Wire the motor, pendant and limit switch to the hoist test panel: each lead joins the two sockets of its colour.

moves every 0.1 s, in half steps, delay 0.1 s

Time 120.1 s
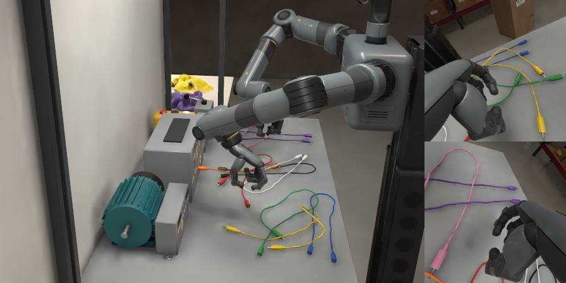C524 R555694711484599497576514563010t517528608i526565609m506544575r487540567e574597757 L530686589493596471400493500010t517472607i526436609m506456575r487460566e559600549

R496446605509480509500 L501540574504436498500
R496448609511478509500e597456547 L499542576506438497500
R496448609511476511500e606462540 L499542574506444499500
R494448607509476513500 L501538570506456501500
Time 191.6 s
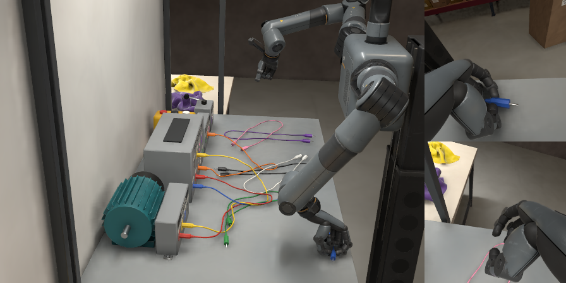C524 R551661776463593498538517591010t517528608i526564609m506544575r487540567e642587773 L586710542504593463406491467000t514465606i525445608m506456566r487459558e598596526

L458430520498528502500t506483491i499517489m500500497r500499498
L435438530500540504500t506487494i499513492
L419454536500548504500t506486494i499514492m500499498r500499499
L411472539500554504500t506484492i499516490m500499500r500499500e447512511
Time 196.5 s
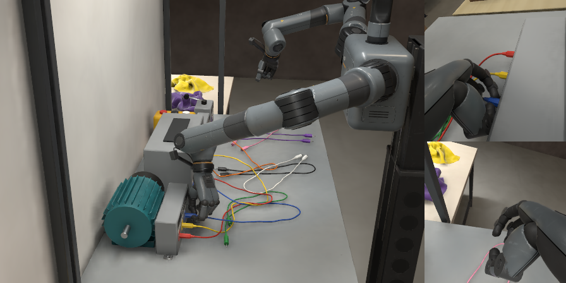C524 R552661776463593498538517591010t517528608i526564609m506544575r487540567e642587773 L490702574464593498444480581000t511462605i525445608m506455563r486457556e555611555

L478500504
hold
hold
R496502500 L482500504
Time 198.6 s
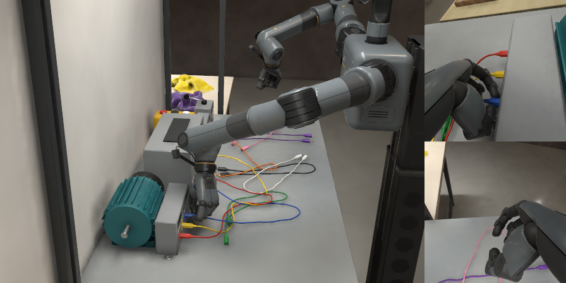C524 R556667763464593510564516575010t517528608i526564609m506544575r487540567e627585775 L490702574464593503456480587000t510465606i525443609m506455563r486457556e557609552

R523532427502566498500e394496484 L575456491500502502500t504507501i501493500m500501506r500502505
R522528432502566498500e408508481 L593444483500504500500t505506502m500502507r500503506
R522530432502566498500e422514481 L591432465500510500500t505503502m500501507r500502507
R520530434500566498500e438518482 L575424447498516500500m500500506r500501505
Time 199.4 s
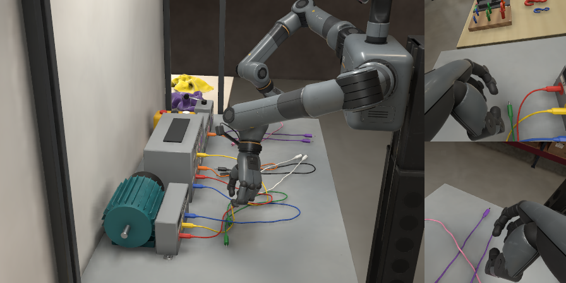C524 R567682732496592538598512482010t517528608i526564609m506544575r487540567e591591768 L520674556463593507472481594009t516472607i526435609m506457574r487460566e597587529

R518530436498566500500 L534432431498514500500
R518530436498566498500 L525448449498510500500
R516534432498568498500e498518504 L513472471
R516534432498566500500e502518504 L503492492
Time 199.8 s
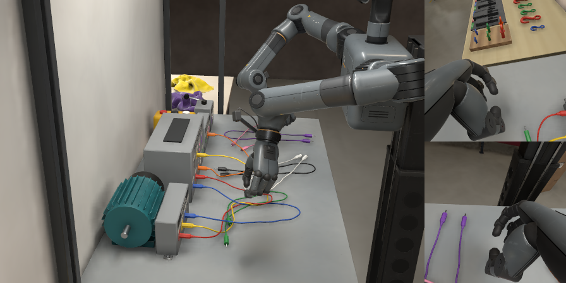C524 R571687719514592537581511443010t517528608i526564609m506544575r487540567e589595768 L527662543463593510481482597009t517472607i526435609m506457575r487460566e614583528

R517536430496564500500e507522505
R519536426496562500500e507524505
R521534428496556500500
R520532434496546500500
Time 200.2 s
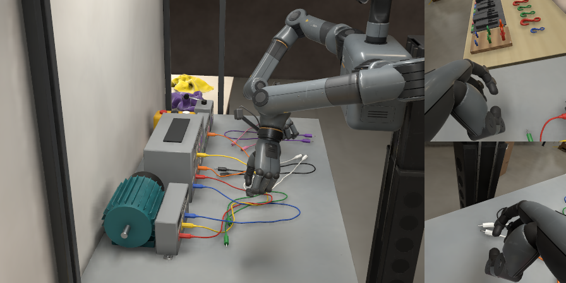C524 R576695703530592526546510412010t517528608i526564609m506544575r487540567e589599768 L527661542464593510481483597009t517472607i526435609m506457575r487460566e615583528

R515526448498528500500
R511518465498510502500
R504510482
hold
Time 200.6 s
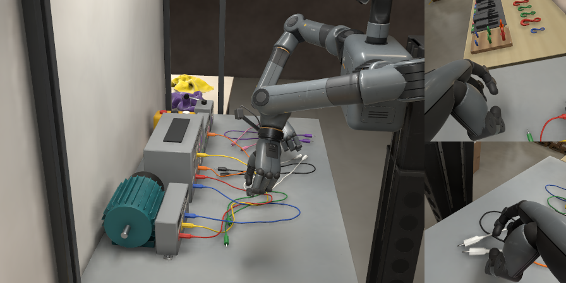C524 R580700692535592518526509404010t517528608i526564609m506544575r487540567e587604767 L527661542464593510481483597009t517472607i526435609m506457575r487460566e615583528

hold
hold
R511516507500502500500
R519532514
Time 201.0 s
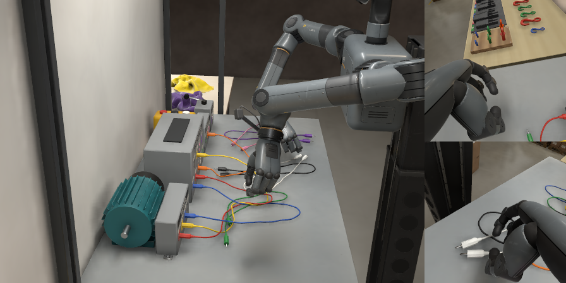C524 R580701691535592517526508404010t517528608i526564609m506544575r487540567e587605767 L527661542464593510481483597009t517472607i526435609m506457575r487460566e615583528

R518540516500502500500
R511540511
R509534505500502500500
R502524502
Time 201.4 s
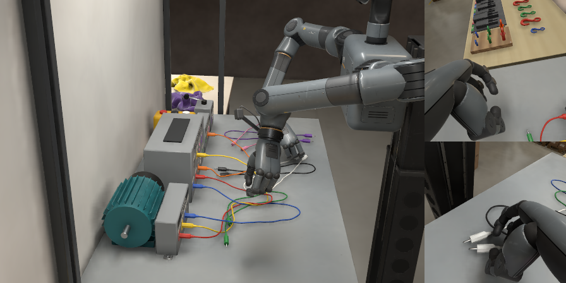C524 R584710694535592517524508403010t517528608i526564609m506544575r487540567e588609768 L527661542464593510481483597009t517472607i526435609m506457575r487460566e615583528

R500516500
R500512500
hold
Ri500501501 L500500500
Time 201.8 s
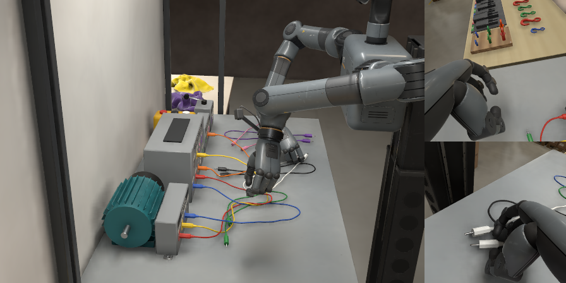C524 R584712694535592517524508403010t517528607i526564608m506544575r487540567e587610767 L527661542464593510481483597009t517472607i526435609m506457575r487460566e615583528

hold
hold
hold
Rt500505500i500496500
hold
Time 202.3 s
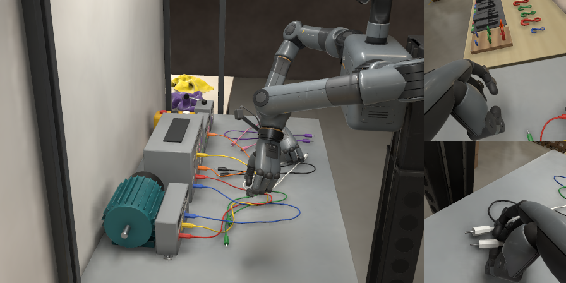C524 R584712694535592516524508403010t517528607i526564609m506544575r487540567e587610767 L527661542464593510481483597009t517472607i526435609m506457575r487460566e615583528

Ri500495500
Ri500495500
hold
Ri500495500
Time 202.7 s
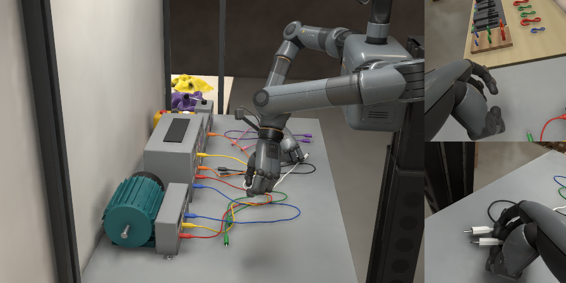C524 R584712693535592516524508403003t518532607i525560609m506544575r487540567e587611767 L527661542464593510481483597009t517472607i526435609m506457575r487460566e615583528

R500506504t500502499i500496498
Rt501512495i499487493m500500497r500500498
Rt503521489i498480486r500500497
Rt503523487i498479485m500500497
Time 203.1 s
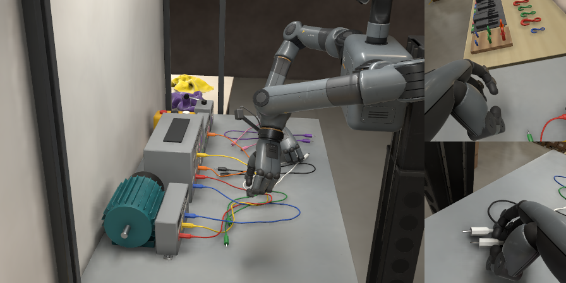C524 R584713693535592516524508403000t517534606i525557608m506544573r487540566e587611767 L527661542464593510481483597009t517472607i526435609m506457575r487460566e615583528

Rm500500497r500500497
Rt505522488m500500497r500500497
Ri498480487m500500497
Rm500500497r500500497
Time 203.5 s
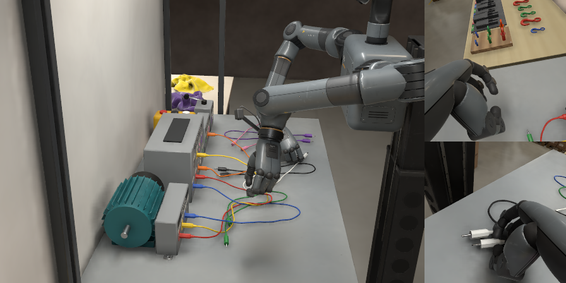C524 R584713694535592516524508403000t515535605i525556607m506544570r487540562e587611767 L527661542464593510481483597009t517472607i526435609m506457575r487460566e615583528

hold
Rt506522488i498479486m500500497r500500497
R500494502
R500476502t507522488m500500497r500501498
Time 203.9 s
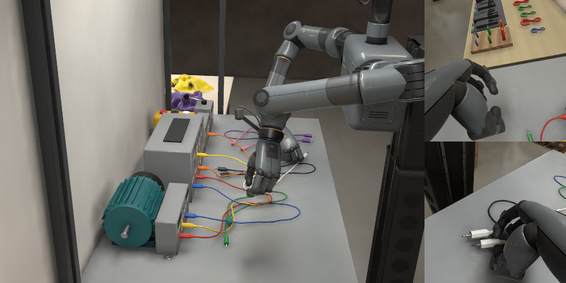C524 R584712694535592516524508403000t514536606i525555608m506544566r487540559e587610768 L527661542464593510481483597009t517472607i526435609m506457575r487460566e615583528

R492456497500490502500r500501498
R479440486502470502500t508518491i499483489m500500497r500501498
R465440475504454502500t508515493i499485491m500501498r500501498
R453450468504442504500t508518491i499483489r500501499
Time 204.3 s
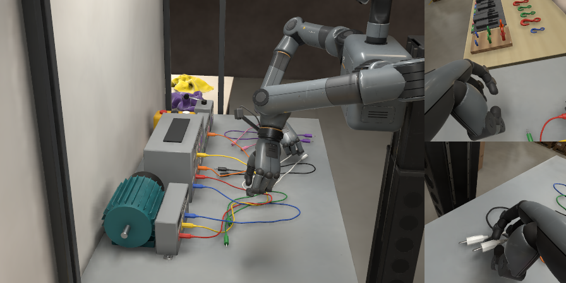C524 R582704693532592520533509406000t512536606i525555608m506544564r487541557e586606767 L527661543464593509481483597009t517472607i526435609m506457575r487460566e615583528

R447466467503436506500t508518491r500502499e421488429
R449476467503434506500t506514494i499487492e422488419
R451484467503434506500t506511496i499489494e432496420
R453490468503436506500t506513494i499488493e442500419
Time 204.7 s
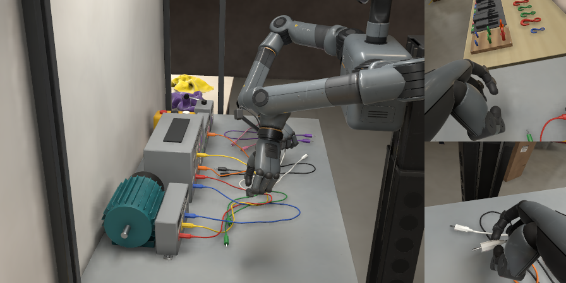C524 R570696686516593534571513431000t513535607i525555608m506545562r486543556e570603752 L527661542464593509481483597009t517472607i526435609m506457575r487460566e615583528

R453492470501434506500t506512495i499489494 Le504502498
R451496470501434506500t506515493i499487492m500500501r500500501
R453500472501434506500t506514493
R453498472499434508500i499488493
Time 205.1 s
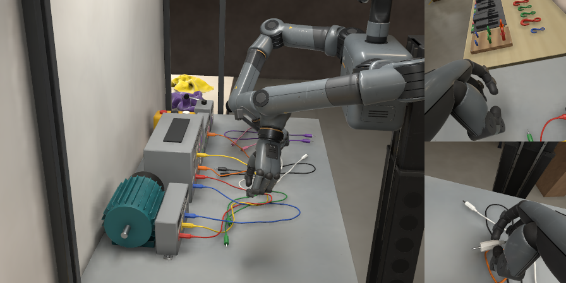C524 R559694680494593537595517473000t513534607i525555609m506545563r486543556e559603736 L527661542464593509481483597009t517472607i526435609m506457575r487460566e615583528

R453500474497436506500t505512494i499489493
R451500474497434506500t505513494i499488493
R449502475497434506500t505512495i499489494
R447504473496434504500
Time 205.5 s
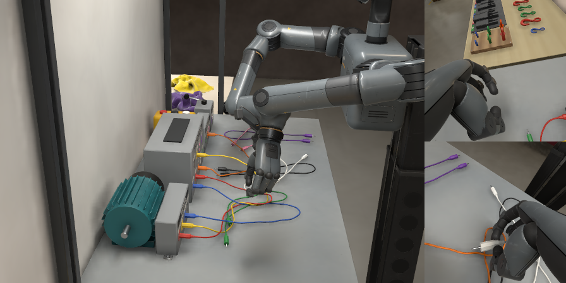C524 R548694674474593527595521522000t513535607i525555609m506545563r486543556e554602723 L527661542464593509481483597009t517472607i526435609m506457575r487460566e615583528

R443506475494436503500e494484462
R437506476494434503500t506515493i499487492e497482468
R432506480494438505500t505514493e498492478 Le500496500
R428510487494444503500t506515493
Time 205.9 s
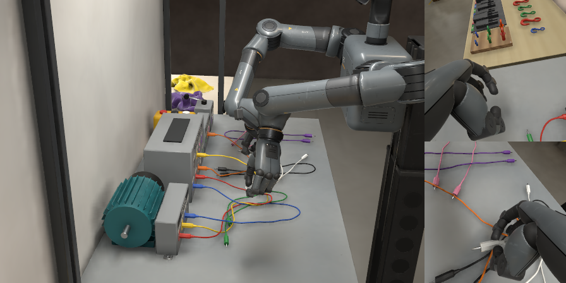C524 R535695667463593507573524564000t513535607i525555609m506545563r486543556e553599715 L527661542464593510481483597009t517472607i526435609m506457575r487460566e616584528

R433512494496458500500t506517491i499485490
R448512501498480500500t507519490i499483488
R464508503
R486504501t506516492i499485491
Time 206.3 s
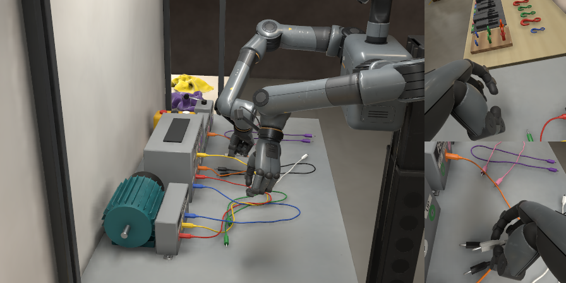C524 R520698665462592493550527582000t513535607i525555609m506545563r486543556e553600712 L527661542464593509481483597009t517472607i526435609m506457575r487460566e615583528

Rt505511495i499489494m500500499r500500499
Rt506511495
hold
R492502501500510498500
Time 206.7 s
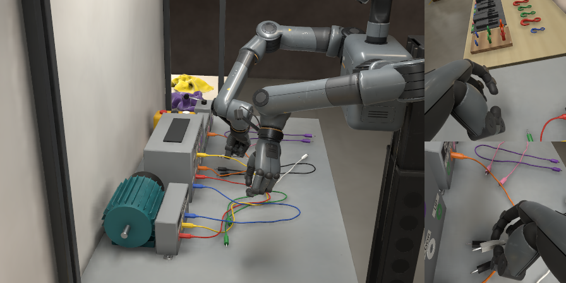C524 R519698665462592493550527582000t512535607i525555609m506545563r486543556e552600712 L527661542464593510481483597009t517472607i526435609m506457575r487460566e615583528

R480504500499526494500
R470508501499532492500
R462514502499526494500
R464516501498516496500
